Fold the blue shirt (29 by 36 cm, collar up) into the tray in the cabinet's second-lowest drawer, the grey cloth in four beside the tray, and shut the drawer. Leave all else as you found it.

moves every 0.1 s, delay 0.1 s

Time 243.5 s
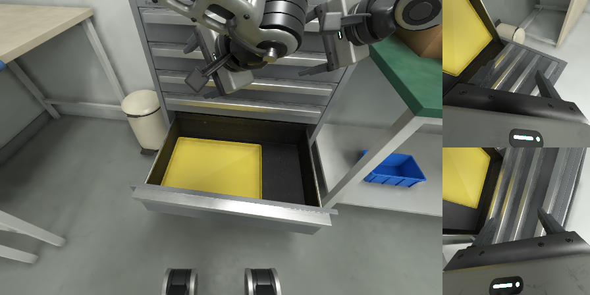C550 R542548361458561567461421548086e617516271 L487552345450562561461421548085e452488297 E500550

R499500501 L499500500 B502500560
B502500565
B502500569
L500500500500499500500 B502500573
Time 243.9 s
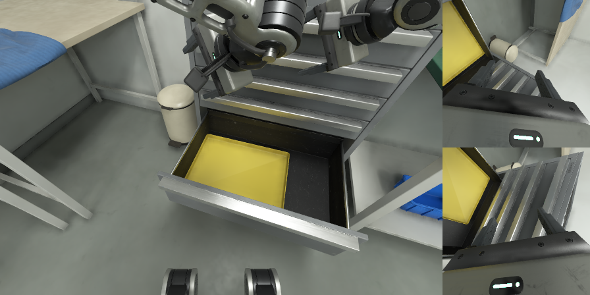C550 R542548361458561567461421548086e617516270 L487552345450562561461421548085e452488298 E500550

B502500576
B502501579
B502501581
B502500583
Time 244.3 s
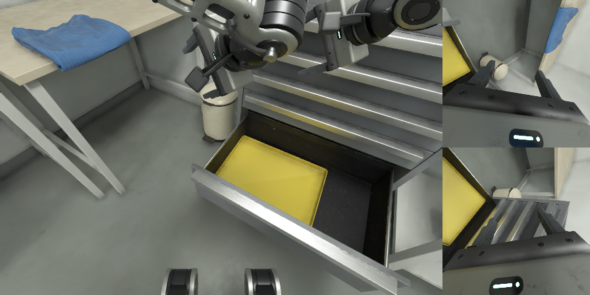C550 R542548361458561567461421548086e617516270 L487552345450562561461421548085e453488298 E500550

B503500584
B503500584
R499500500 B502500584
R499500499500499500500 B502500583
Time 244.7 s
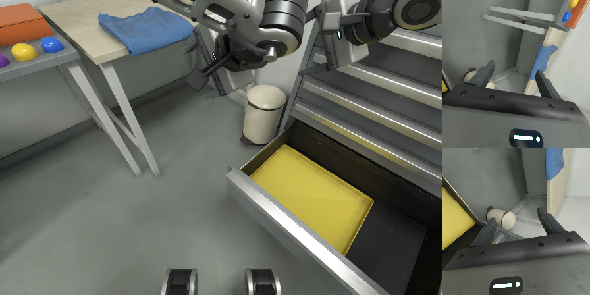C550 R542548361458561567461421548086e617516269 L487552345450562561461421548085e453488298 E500550

B502500582
B502500581
B502500578
R501499500 B503500575
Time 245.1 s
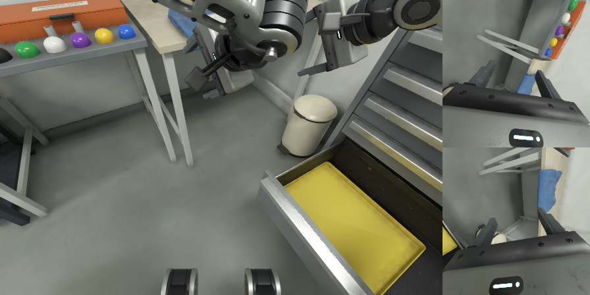C550 R541548361458561567461421548086e617516270 L487552345450562561461421548085e453488298 E500550

B503500572
B502500568
B501500563
B501500558
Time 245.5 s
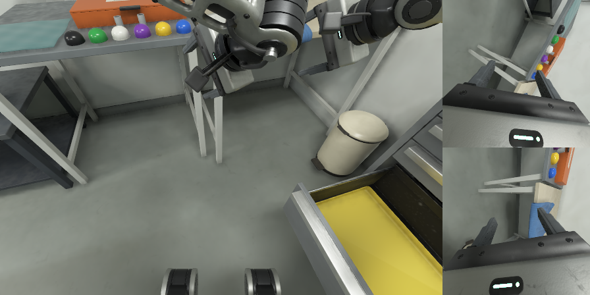C550 R542548361458561567461421548086e617516270 L487552345450562561461421548085e452488297 E500550

B502500554
B502501548
B501501542
R501500499 B501500536
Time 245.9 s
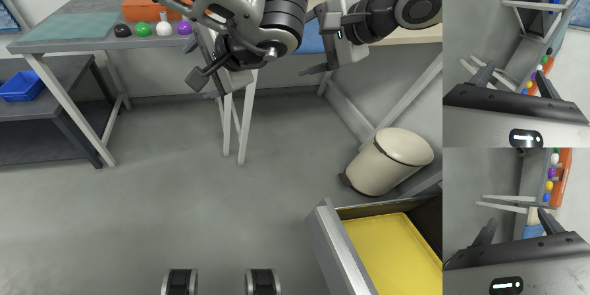C550 R542548361458561567461421548086e615516273 L487552345450562561461421548085e451488296 E500550

R501500499500501500500 L501500500 B501499529
B501500522
R500500500 L501500500 B500500516
R501500500 L501500500500501500500 B500500510
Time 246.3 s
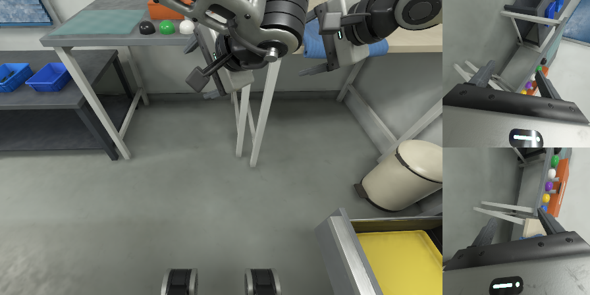C550 R542548361458561567461421548086e616516272 L487552345450562561461421547085e451488297 E500550

B502500503
B511500500
B524500500
B537500500
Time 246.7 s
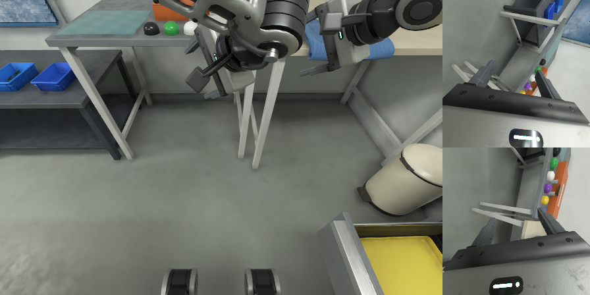C550 R542548361458561567461421548086e616516272 L487552345450562561461421548085e451488296 E500550

B548500500
B556500501
B560500501
B561500501
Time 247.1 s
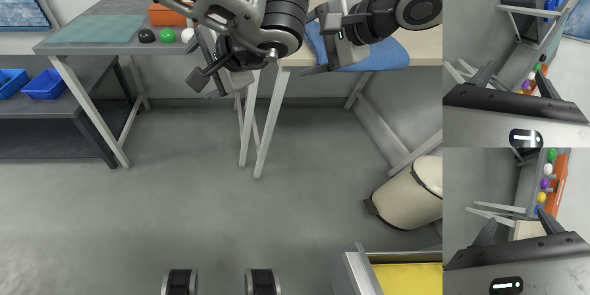C550 R542548361458561567461421548086e616516273 L487552345450562561461421548085e451488297 E500550

B558500500
B551500500
B541500500
B529500501
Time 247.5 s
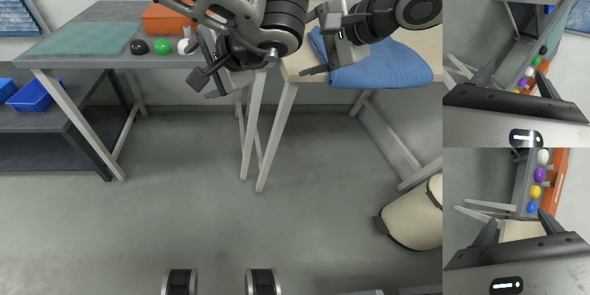C550 R542549361458562567461421548086e616516270 L487552345450562561461421548085e451488294 E500550

B515500501
B504500497
B501500488
L500499499 B504500475
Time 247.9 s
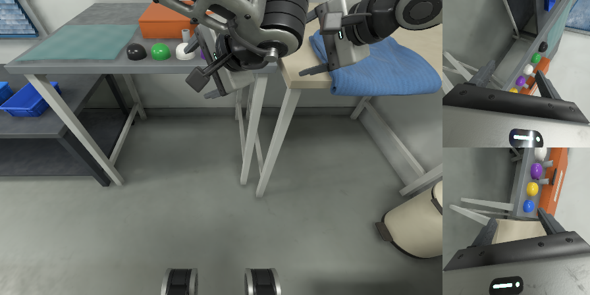C550 R542548361458561567461421548086e615516274 L487552345450562561461421548085e451488296 E500550

R501500500 L501500500 B508500463
R501500500 B511500451
R501500500 L501500500 B512499442
B514499434
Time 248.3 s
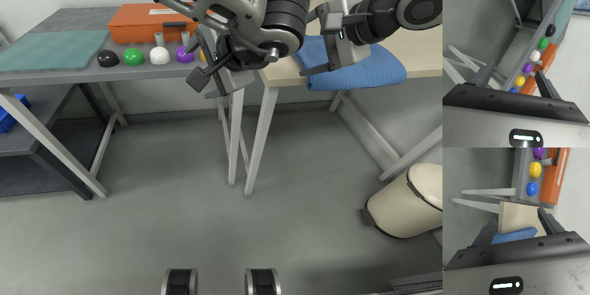C550 R542548361458561567461421548086e615516275 L488552345450562561461421548085e449488295 E500550

R501500500 L501500500 B515499429
R501500500 B515499426
B515499425
B515499426
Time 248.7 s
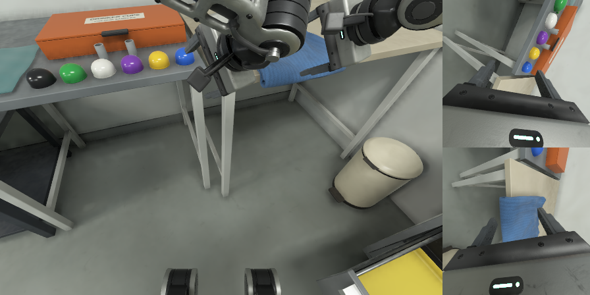C550 R543548361458561567461421548086e614516275 L488552345450562561461421548085e449488294 E500550

B515499429
B513499436
B511500444
R499500500 B509500454
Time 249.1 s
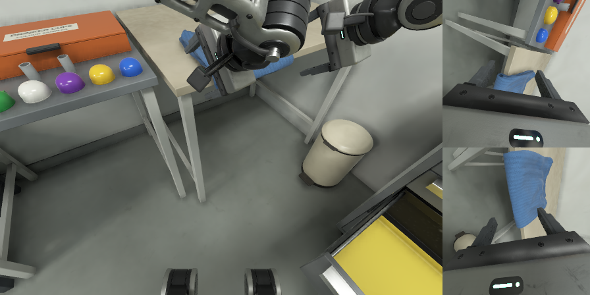C550 R543548361458561567461421548086e615516274 L488552345450562561461421548085e450488295 E500550

L499500500 B507500465
R499500500 B505500478
L499500500 B502500490
R498500500 L498500500
